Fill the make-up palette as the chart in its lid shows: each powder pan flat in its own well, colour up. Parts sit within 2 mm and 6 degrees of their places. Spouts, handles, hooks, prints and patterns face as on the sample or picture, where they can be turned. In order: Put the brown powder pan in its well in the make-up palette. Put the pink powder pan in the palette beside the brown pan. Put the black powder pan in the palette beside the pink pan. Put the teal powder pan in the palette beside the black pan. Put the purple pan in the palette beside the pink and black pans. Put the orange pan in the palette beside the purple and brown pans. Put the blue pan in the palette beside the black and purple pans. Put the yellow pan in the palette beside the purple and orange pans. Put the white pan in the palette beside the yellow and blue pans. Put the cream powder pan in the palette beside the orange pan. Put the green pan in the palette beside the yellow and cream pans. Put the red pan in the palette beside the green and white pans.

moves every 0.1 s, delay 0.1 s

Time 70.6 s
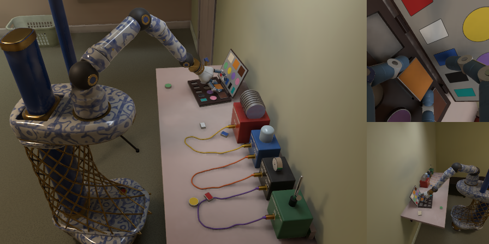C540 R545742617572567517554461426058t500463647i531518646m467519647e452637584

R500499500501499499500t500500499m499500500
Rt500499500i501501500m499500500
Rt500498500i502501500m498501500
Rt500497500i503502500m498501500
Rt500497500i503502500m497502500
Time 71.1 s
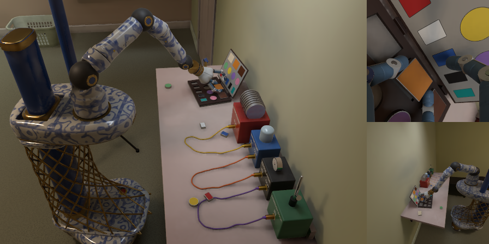C540 R545742617574565519554461425061t500461647i532518646m466520647e455637582

hold
Rt500498500i502501500m496502500
R500498500t500498500i503502500m495502500
R500497500t500498500
hold
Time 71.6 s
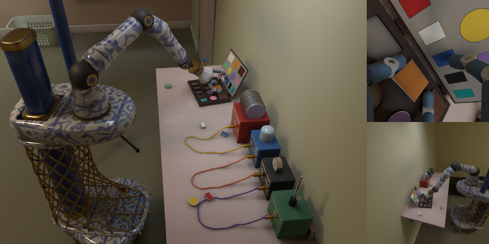C540 R545741617574565519554461425067t500458646i535520646m463522647e454636582

Rm499500500
Rm501499499
Rm501499499
R500498500t500503500i498499500m502499500
R500491499t500505500i496498500m504498500
R499482497
R495472491500499500500t500505500i496498500m504498500
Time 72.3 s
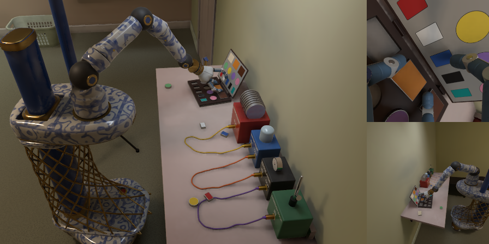C540 R545739617574565519554461425067t500459646i536521646m463521646e454635581

R491465484500497499500i496498500m504498500
R487466473501494499500m504498500
R483472464501491499500t500503500i497498500m504498500
R482481458500490499500t500501500i499499500m501499500
R482487455501489499500t500502500i498498500m502499500
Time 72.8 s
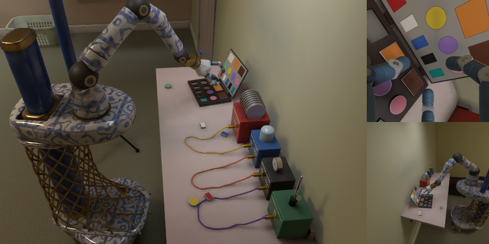C540 R540723606573564526559461430055t500465646i531518646m469518646e454617565

R483492452501488500500t500499500i501500500m500500501
R486496450501488500500
R489499449501487499500
R491500448501487499500
R494501447501487499500
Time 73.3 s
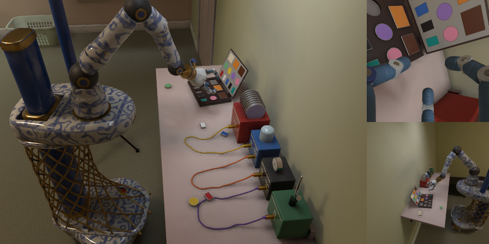C540 R531719581567562542572460443055t500465646i531518646m469518647e458607534

R498502448501488499500m500500499e501505442
R502503447501488500500e500509444
R505505447501487500500e498513445
R507508447502488499500e500519451
R509512449501489499500
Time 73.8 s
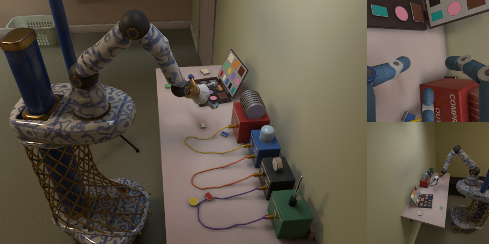C540 R531720553557560557582460460055t500465646i531518646m469518646e458610504

R510520454500489499500
R511528459500490500500
R509533469501493500500
R505535480500496500500
R503529490500498499500
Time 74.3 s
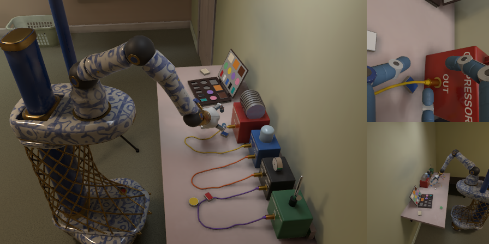C540 R536731531546557568588460474055t500465646i531518646m469518646e464626489

R502521497
R500511499
hold
hold
hold
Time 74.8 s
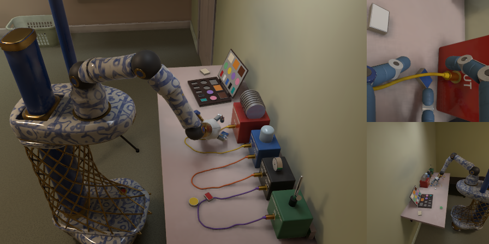C540 R537741528545557569588459476055t500465646i531518646m469518646e468634486

R501503500499500501500
R501506500
R500507500
R500507499
R500506500
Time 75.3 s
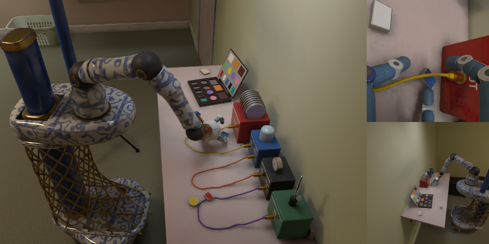C540 R537744528545558568588459476055t500465646i531518646m469518646e468636486

R500504502
R500502505
R500501508
R501500509
R501500509
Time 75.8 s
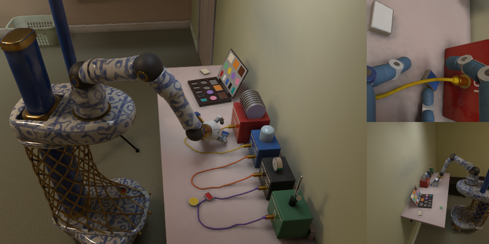C540 R537745530545558568588460476054t500466646i531518646m469518646e469637487

R501500509t500498501
R500500508
R500500509
R501500509
R501500508
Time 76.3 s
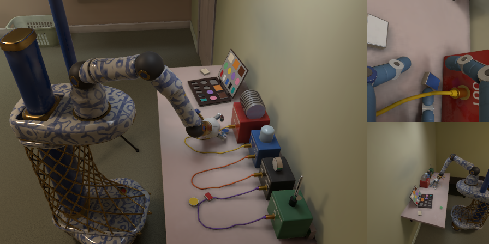C540 R537745535545558568588460476055t500465647i531518646m469518646e470637488

R501501508t500498500
R501501508
R500500508
R500498503t500496501
R500495498
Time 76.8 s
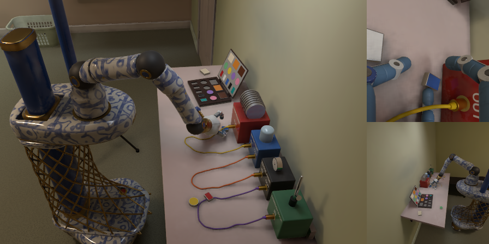C540 R537745539545558568588460476055t500465646i531518646m469518646e471637490

R500492495
R500491494t500501500
R499494488
R498496481t500502499e494499490
R498496478e494498490
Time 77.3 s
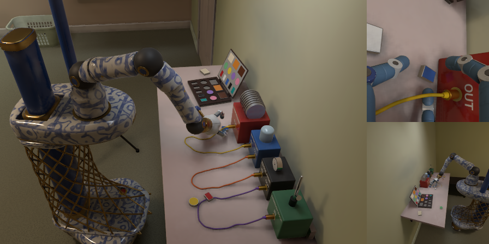C540 R537742534545558568588459476056t500463647i531518646m469518646e469634489

R499494480t500501500
R500490488
R500487496
R499491499
hold
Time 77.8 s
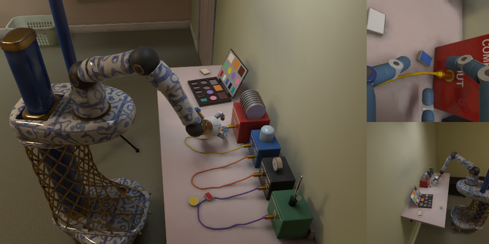C540 R537737527545558568588459476055t500464647i531518646m469518646e467631487

hold
hold
R498496503500503499500t500503500i498499501m502499501
R496493506500507499500t500506500i493496501m507496501
R492494511501511500500i496498500m504498500
R491497513501515499500t500506500i495497500m505497500
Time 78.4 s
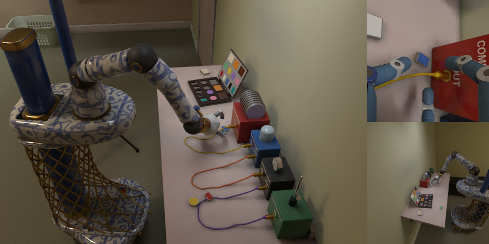C540 R536735528549557566587459472051t500467647i529517647m471517647e465628487

R490499514500517499500t500502499i497498499m503498499
R490500514500518500500t500505499i493496498m507496498
R493501513501518500500t500501500i499500500m501499500
R496502511500519499500t500504499i496498499m504498499
R498502510500519499500t500500501i501501501m499500501
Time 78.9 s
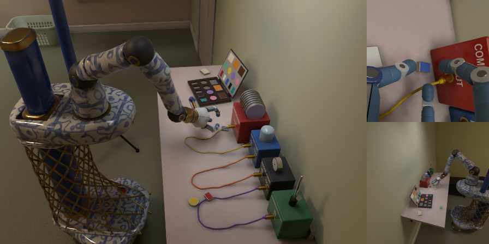C540 R531735536567557548574459446035t500474646i522513646m478513646e463623490

R499503509500519499500
R501503507500519499500t500499501
R504502506500520499500e511501534
R506502505500519500500e510502534
R507502504501519499500
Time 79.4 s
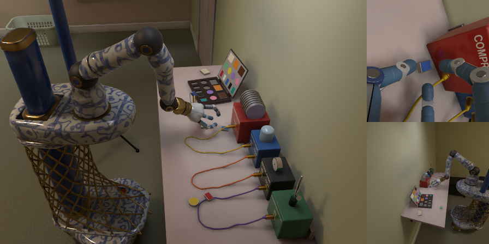C540 R531736539580556522550458424036t500474647i523513647m477513647e469623507

R509503503501520499500
R511503502500520499500
R513503501500519499500
R515504500501519499500
R517505498501518499500
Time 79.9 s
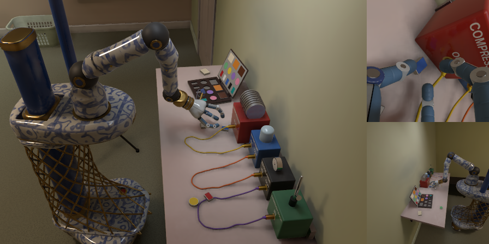C540 R537738539583555493520458412036t500474647i523513647m477513647e474626521

R515506498500516500500
R512507498500512500500
R508508498500508499500
R505505498500504499500
hold
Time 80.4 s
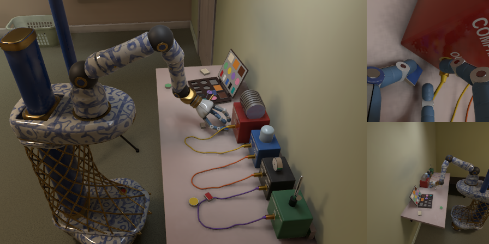C540 R544742538579554472497458409036t500474647i523513647m477513647e477633529

hold
hold
R500503501
R499506501
R499507501
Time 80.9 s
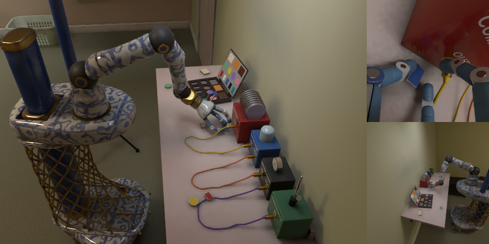C540 R544743538579554471496458409036t500474647i523513647m477513647e478634529

R499507501t500502500i498499500m502499500
R500506500t500504499i496497499m505498499
R500504500t500503500i498499500m502499500
Rt500504500i496498500m504498500
R500501500t500503499i497498499m503498499
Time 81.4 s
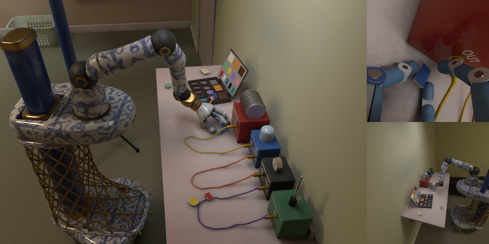C540 R544747538579554471496458409030t500477647i520512646m480512646e479637530

Rt500502500i499499500m501499500
Rt500502499i498499499m502499499
Rt500504498i496497498m505497498
hold
Rt500504499
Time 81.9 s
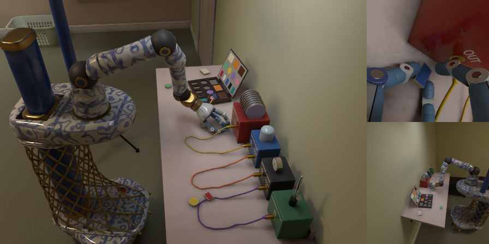C540 R544747538579554471496458409023t500480646i516509645m483511646e479637530

hold
R499499500i499500500m503496498
R498492503500500501500
R497485508500499501500m503495498
R493481520499497502500
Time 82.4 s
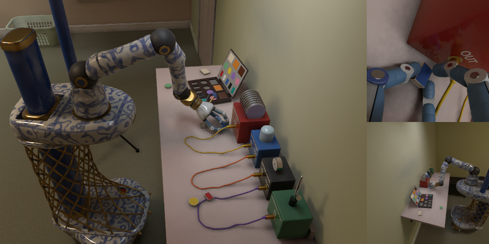C540 R543745539579555471496458409021t500480646i514508644m484511646e479636530

R488481533498495504500
R484484542498493505500
R483488546498492506500
R483491547497492506500
R483494548497492506500
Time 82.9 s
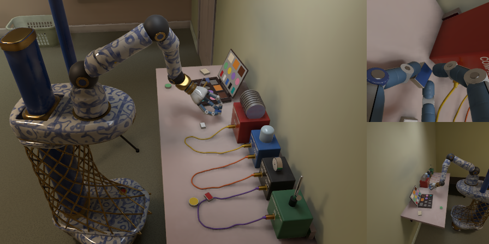C540 R536736559577560479511455411021t500480646i514508644m483511646e473626538

R483495548497491506500
R483495548498491505500
R483495548498492505500e493499517
R482496549497492506500e494501517
R483497548497491506500
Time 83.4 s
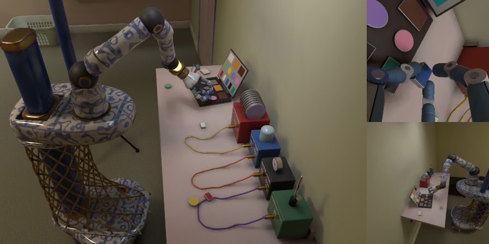C540 R526734586573567487529452417021t500480646i514508644m483511646e468624549

R483500548498491506500
R484505543498492505500
R487510536499493504500m502495499
R492513524499496503500
R495515512500498502500
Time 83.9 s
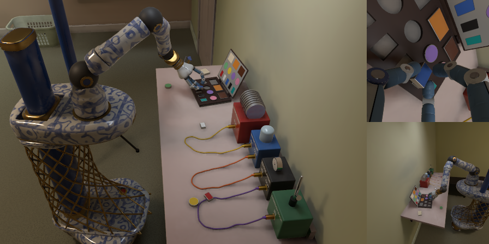C540 R517737609568573495546453425021t500480646i514508644m483510646e466627560

R498509504
hold
R500500499
hold
hold
hold
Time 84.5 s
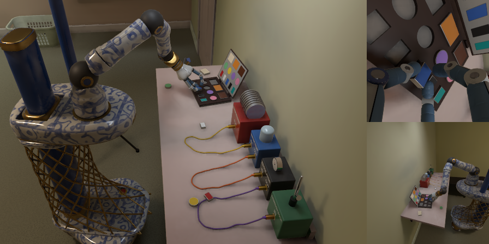C540 R516740611567574495547453425021t500480646i514508644m482510646e466631562

R501503499499497498500
R502506499499494496500
R501506500
R500504500500498499500
R500501501
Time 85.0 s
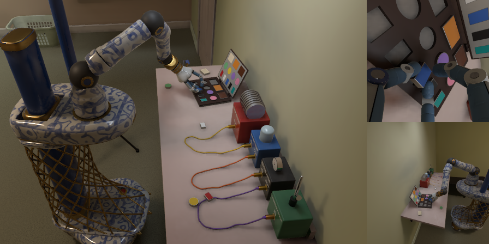C540 R517742611570572499549451428021t500480646i514508644m482510646e467632563

R500500501501500500500
R501500500506500500500
R503501498510500500500
R502501497509500498500
R501502498506500496500t500503499m503497499
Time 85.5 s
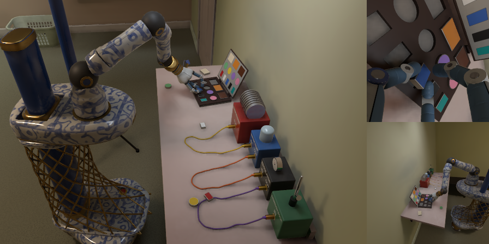C540 R518743611570571505549458424021t500480646i514508644m482510646e468632560

R501501499504500497500t500501500m501499500
R501499500t500499500m499500500
Rt500498500i501501500m499500500
Rt500498500i502501500m498501500
Rt500498500
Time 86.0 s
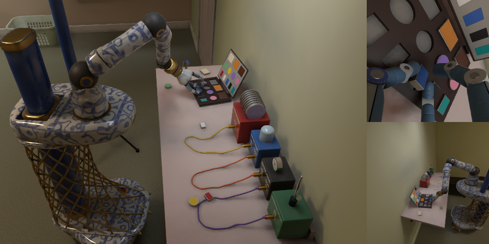C540 R518743611572569509548460422024t500479646i514508644m481511647e469632559

Ri502501500
Rt500498500i503502501
Rt500497500i505503502m498501500
R500498499t500496500i506503502m497502500
R500497499i505503502
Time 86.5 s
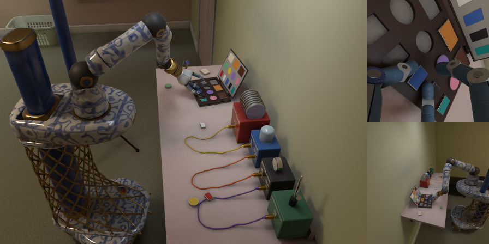C540 R518743611572569509548460422031t500476646i519511645m479512647e469632559

hold
R500499500
Ri501501500
hold
R500499499t500498500i503502500m498501500
R500493495t500492500i507504500m493504500
R500487488t500491500i508504500m493504500
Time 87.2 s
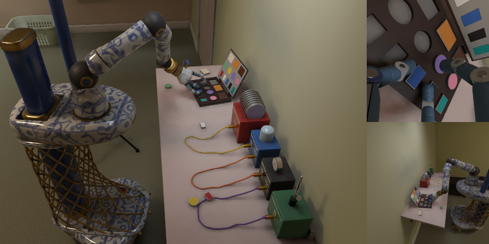C540 R518741610572569509548460422039t500472646i524514647m476514647e469631559

R500485474500502499500
R501486461500503499500m497502500
R502489452500504498500e500483472
R502492448500504498500
R501495447500504499500
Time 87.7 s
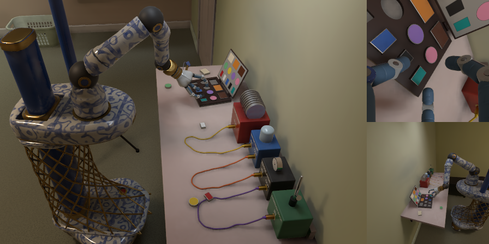C540 R519734592574567506543459420055t500464646i531518647m469518647e467623549

R500496446500504499500
R500497446500504498500
R500498447500504498500
R500499447500505498500
R499499447500505498500
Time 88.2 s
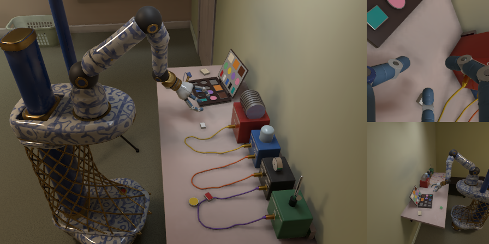C540 R519733562576565501536458417055t500464646i531518647m469518647e467616533

R498500447500504499500e498497467
R498500446500504499500
R498499446500504498500
R498499447500504498500
R497500447500504498500
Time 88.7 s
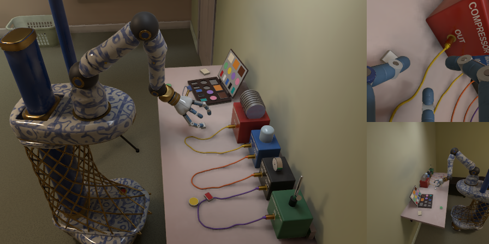C540 R518732533578562495528458414055t500464646i531518647m469518647e465615516

R496500446500504498500
R495501447500504499500
R495500448500504499500
R495500447500504498500
R495500447500504498500
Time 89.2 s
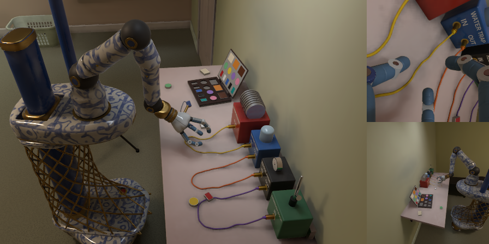C540 R516732504579560490521458412055t500464646i531518647m469518647e460614498

R494501447500504498500
R494501447500504499500
R493501447500504499500
R493501447500504498500
R493502447500504498500
